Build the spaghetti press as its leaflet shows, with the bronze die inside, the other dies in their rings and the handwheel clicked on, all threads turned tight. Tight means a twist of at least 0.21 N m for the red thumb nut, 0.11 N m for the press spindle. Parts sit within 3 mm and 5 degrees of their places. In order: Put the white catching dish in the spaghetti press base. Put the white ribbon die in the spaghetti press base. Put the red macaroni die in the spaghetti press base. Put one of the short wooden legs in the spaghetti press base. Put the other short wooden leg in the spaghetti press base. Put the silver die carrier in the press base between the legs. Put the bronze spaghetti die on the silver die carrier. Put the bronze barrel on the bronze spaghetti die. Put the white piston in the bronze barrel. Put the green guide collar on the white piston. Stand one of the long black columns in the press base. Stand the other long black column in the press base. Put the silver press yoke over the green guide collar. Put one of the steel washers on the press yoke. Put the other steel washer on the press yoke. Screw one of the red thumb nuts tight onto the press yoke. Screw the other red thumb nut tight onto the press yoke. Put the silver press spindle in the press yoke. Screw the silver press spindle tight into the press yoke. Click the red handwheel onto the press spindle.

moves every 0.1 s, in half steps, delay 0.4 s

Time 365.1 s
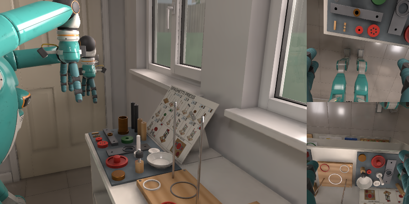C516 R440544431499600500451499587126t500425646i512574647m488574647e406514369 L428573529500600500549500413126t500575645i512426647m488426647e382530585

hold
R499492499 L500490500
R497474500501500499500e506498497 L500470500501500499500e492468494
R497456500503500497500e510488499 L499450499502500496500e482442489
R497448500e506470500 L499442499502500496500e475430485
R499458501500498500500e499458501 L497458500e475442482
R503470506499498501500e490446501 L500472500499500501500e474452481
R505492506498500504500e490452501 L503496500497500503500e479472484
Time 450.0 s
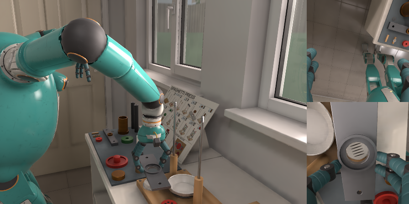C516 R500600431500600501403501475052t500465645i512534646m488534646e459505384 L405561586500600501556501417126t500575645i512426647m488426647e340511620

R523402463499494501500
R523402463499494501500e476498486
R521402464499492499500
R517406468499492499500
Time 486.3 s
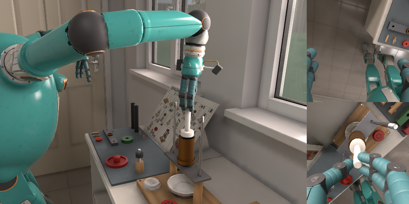C516 R526554426495600501460499408005t500485646i512508646m488508647e465503390 L405561586500600501556501417126t500575645i512426647m488426647e340512620

R499558499
R500564500
R500560500
R500546500
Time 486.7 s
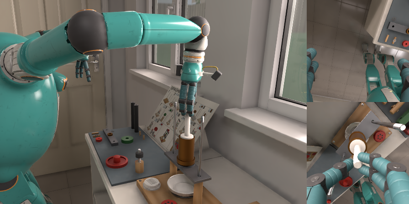C516 R526561426495600502460500408005t500485646i512508646m488508647e464503390 L405561586500600501556501417126t500575645i512426647m488426647e340512620

R500524500
R500508500
hold
hold
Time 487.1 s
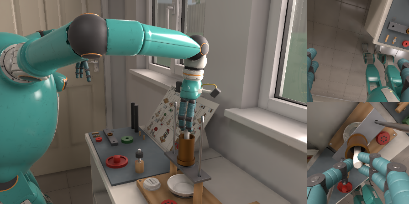C516 R526573426495600502460500408005t500485646i512508646m488508647e465505390 L405561586500600501556501417126t500575645i512426647m488426647e340512620

Rt500500499i500500501m500501500
R500502500t500500499i500500501m500501500
R500500500t500499500i500501500
R500496500t500499500i500502499m500502500
R500482500t500497500i500503499m500503500
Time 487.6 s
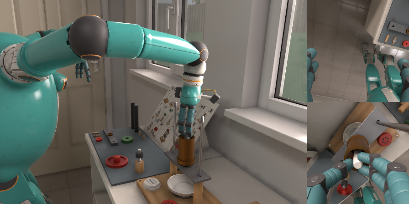C516 R526574426496600502460500408008t500484646i512509647m488509647e465505390 L405561586500600501556501417126t500575645i512426647m488426647e340512620

R500470503t500496500i500504500m500504500
R494470520t500490500i500513500m500514500
R487476542t500483500i500520501m500521500
R473486566t500478499i500526500m500526500
R459496579t500480499i500523500m500523500
R443508583t500488499
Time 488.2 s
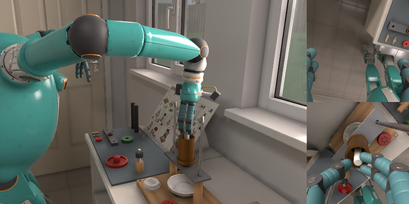C516 R526570427496600502460500408015t500481646i512512646m488512647e465505390 L405561586500600501556501417126t500575645i512426647m488426647e340512620

R435520582i500508500
R433530581500498500500
R437538583500496500500
R449546586500494500500e531512537
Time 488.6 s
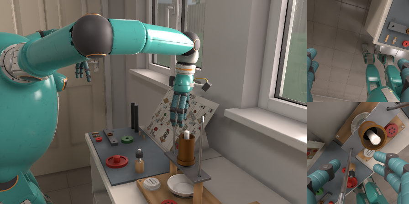C516 R520568442496600502460500408065t500457646i512539647m488539647e467505392 L405561586500600501556501417126t500575645i512426647m488426647e340512620

R457550586500490500500
R461550588501488499500
R458550588500488497500
R456548587500488497500
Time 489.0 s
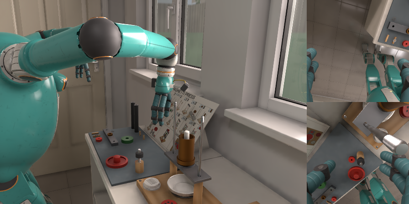C516 R506575460496600501462500408073t500454645i512544647m488544647e472507398 L405561586500600501556501417126t500575645i512426647m488426647e340512620

R456546590500488497500
R456544590500488497500
R454544589500488497500e526530585
R453544590501488499500e521528590
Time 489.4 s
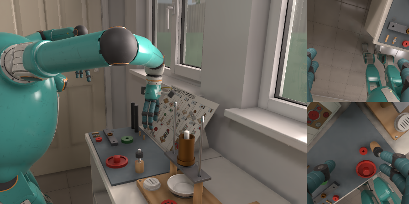C516 R497587481497600500471499404073t500454645i512544647m488544647e481514411 L405561586500600501556501417126t500575645i512426647m488426647e340512620

R453542590501488499500
R453544590501490499500
R454544589500494497500
R456544587
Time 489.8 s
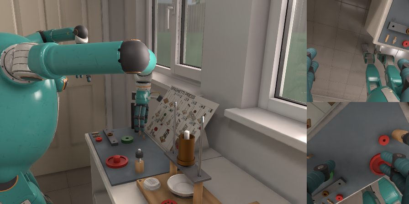C516 R488597501499600500479500402073t500454645i512544647m488544647e487520430 L405561586500600501556501417126t500575645i512426647m488426647e340512620

R457540583
R465530565
R476522544
R488512522503500500500
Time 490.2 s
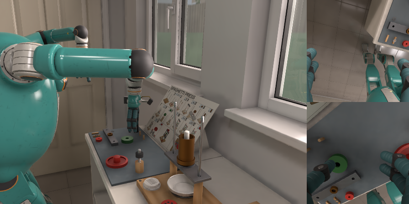C516 R478607520500600499484499401073t500454645i512544647m488544647e487529451 L405561586500600501556501417126t500575645i512426647m488426647e340512620

R495504507
hold
hold
R499516499
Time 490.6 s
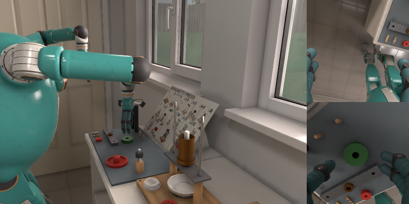C516 R472612531500600500484500401073t500454645i512544647m488544647e485534461 L405561586500600501556501417126t500575645i512426647m488426647e340512620

R494536497
R493548498
R496550501
R500544500
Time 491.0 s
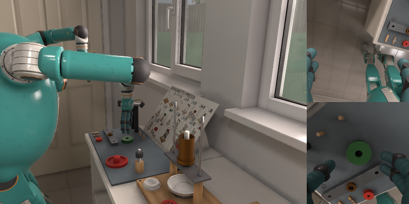C516 R472613531500600500484500401073t500454645i512544647m488544647e485534461 L405561586500600501556501417126t500575645i512426647m488426647e340512620

R500534500
R500518500
R500506500
hold
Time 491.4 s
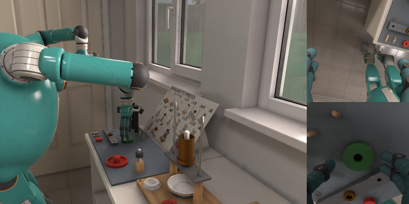C516 R472623531500600500484500401073t500454645i512544647m488544647e484540462 L405561586500600501556501417126t500575645i512426647m488426647e340512620

R500500500
Rt500505501i500496500m500496500
Ri500495500m500495500
Rt500505500
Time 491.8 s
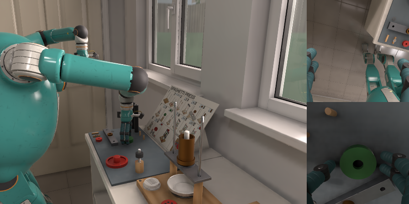C516 R472626531500600500484500401073t500454645i512544647m488544647e484542463 L405561586500600501556501417126t500575645i512426647m488426647e340512620

Rt500505500i500495500m500495500
Rt500505500i500495500m500495500
Rt500505500i500495500m500495500
Rt500505500i500495500m500495500
Rt500505500i500495500m500495500
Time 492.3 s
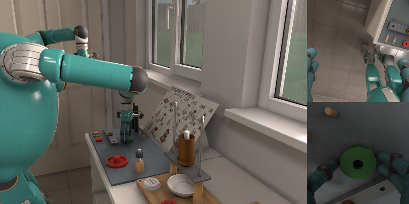C516 R472626531500600500484500401060t500461646i512538647m488538647e484542463 L405561586500600501556501417126t500575645i512426647m488426647e340512620

Rt500501500i500499500m500499500
Rt500506499i500496499m500496499
Rt500511497i500492498m500492498
Rt500515497i500489498m500489498
R500496500t500514497m500490498
R500478497t500514497i500489498m500489498
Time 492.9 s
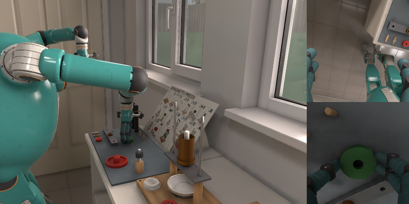C516 R472626531500600500484500401053t500464646i512535647m488534647e484542463 L405561586500600501556501417126t500575645i512426647m488426647e340512620

R502458493e509468492
R505444479
R510438461
R515436440499502501500
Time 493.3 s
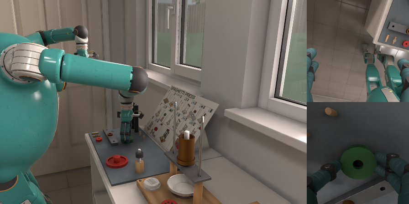C516 R471625531500600500484500401050t500466645i512534647m488533647e484541462 L405561586500600501556501417126t500575645i512426647m488426647e340512620

R520436422499504501500
R522442412500506500500
R522446409500506500500
R523450407499506501500
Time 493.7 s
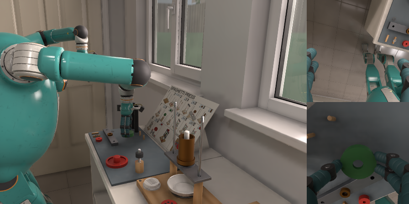C516 R473613525500600500484501401050t500466645i512533646m488533647e487531453 L405561586500600501556500417126t500575645i512426647m488426647e340512620

R525450406499508501500
R526448408499508501500
R526448410499508501500e468450407
R529448411497508500500
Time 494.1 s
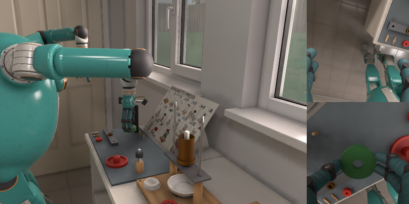C516 R477600506500600501480501402050t500466645i512533646m488533647e487522432 L405561586500600501556500417126t500575645i512426647m488426647e340512620

R530446409499506499500
R529448411500506500500
R530448409499508501500
R532448411499508501500
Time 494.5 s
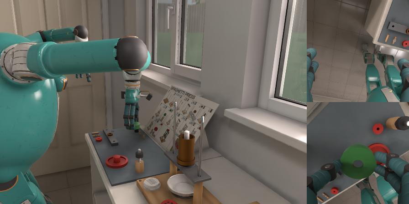C516 R483589486500600501474501403050t500466645i512533646m488533647e481512411 L405561586500600501556500417126t500575645i512426647m488426647e340512620

R536448412499508501500
R537450411497508500500
R540454411499506499500
R544458410500506500500
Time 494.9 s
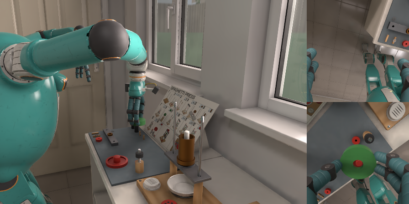C516 R489577466500600500469501405050t500466645i512533646m488533647e468505394 L405561586500600501556500417126t500575645i512426647m488426647e340512620

R549462411500508500500
R554468417
R557476426497504500500
R557486441499504501500
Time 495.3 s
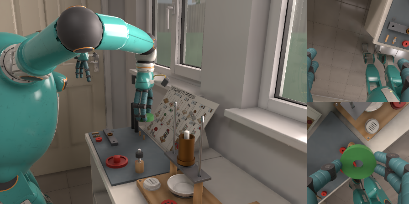C516 R496566447501600501464501407050t500466645i512533646m488533647e456500383 L405561586500600501556500417126t500575645i512426647m488426647e340512620

R557496458
R559508481
R555518501
R548524516
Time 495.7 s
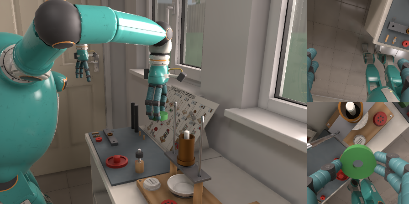C516 R507560429500600500460500408050t500466645i512533646m488533647e452499381 L405561586500600501556500417126t500575645i512426647m488426647e340512620

R536522521
R519512515
R505504506
hold
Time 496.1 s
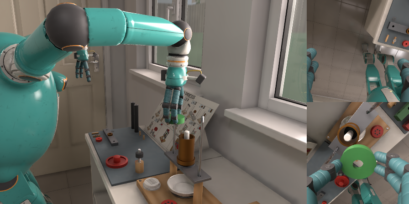C516 R519562426499600500460500408050t500466645i512533646m488533647e459502385 L405561586500600501556501417126t500575645i512426647m488426647e340512620

hold
R514504492504500499500
R525510485507500499500
R520514489506500500500
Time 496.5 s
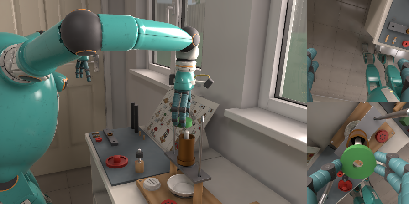C516 R523564428500600500460500408050t500466645i512533646m488533647e462503387 L405561586500600501556501417126t500575645i512426647m488426647e340512620

R507516496
R501516499
R500514500
R500512500
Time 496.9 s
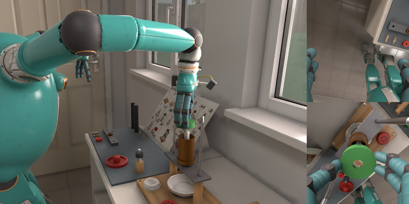C516 R526566426500600503460503408050t500466645i512533646m488533647e462503388 L405561586500600501556501417126t500575645i512426647m488426647e340512620

R499514501
R499518501
R500524500
R500528500
